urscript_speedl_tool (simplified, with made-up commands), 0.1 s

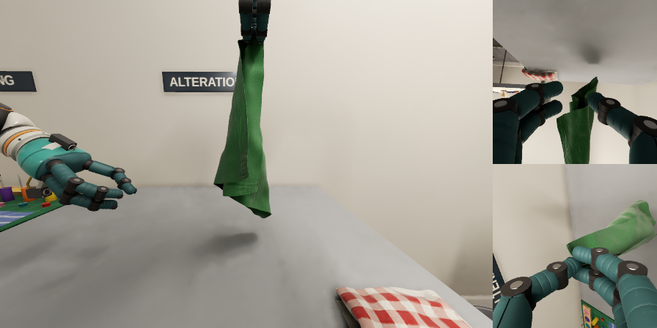R 13 -158 303, 0 73 69, -5 69 -73, 0, tips 0 -3 142, 12 6 145, -12 3 145. L -234 112 286, 84 55 3, -4 0 100, 26, tips 0 22 145, 12 -21 146, -12 -21 146. Base. Head 0 12. Camera 1019, 0 20 98, 100 0 0

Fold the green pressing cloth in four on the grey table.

right: speedl(in_tool([-0.012, -0.017, 0.019, 0.00, 0.01, 0.28]), a=5)
right: rq_move(255)
right: set_thumb([0.000, 0.000, 0.000])
right: set_index([0.000, 0.000, 0.000])
right: set_middle([0.000, 0.000, 0.000])
left: speedl(in_tool([-0.016, 0.007, 0.005, -0.14, -0.03, -0.09]), a=5)
left: rq_move(203)
left: set_thumb([0.000, 0.000, 0.000])
left: set_index([0.000, 0.000, 0.000])
left: set_middle([0.000, 0.000, 0.000])
set_base([0.000, 0.000, 0.00])
set_head([0.00, 0.00])
